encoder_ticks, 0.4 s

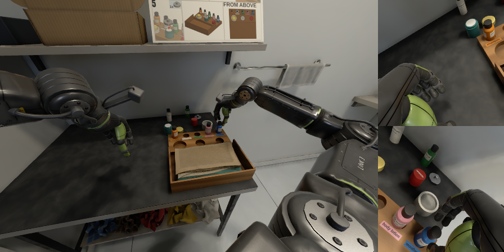R joints 84 89 -69 108 74 -72 34, 449 -470 101, 3 1 -100, 97 -23 2, 35, tips 15 22 124, 24 72 125, 6 72 125, -10 40 66, -21 39 59. L joints 130 15 -109 101 -79 61 -108, 438 -46 160, -16 -6 -99, -96 25 14, 46, tips 15 -16 124, 21 -77 125, 4 -78 125, -13 -78 122, -28 -80 109. Torso joints 239. Base. Head -33 35. Camera 94 -51 444, 68 -45 -58, -55 -84 0
3004,3062,1261,3280,2891,1234,2438,35,15,22,124,24,72,125,6,72,125,-10,40,66,-21,39,59,3529,2222,810,3196,1153,2746,818,46,15,-16,124,21,-77,125,4,-78,125,-13,-78,122,-28,-80,109,239,0,0,2048,1670,2451

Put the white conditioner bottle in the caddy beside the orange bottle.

3020,3052,1282,3270,2902,1200,2427,35,15,22,124,24,72,125,6,72,125,-10,40,66,-21,39,59,3529,2222,810,3196,1153,2746,818,46,15,-16,124,21,-78,125,4,-78,125,-13,-77,122,-28,-79,109,239,0,0,2048,1671,2451
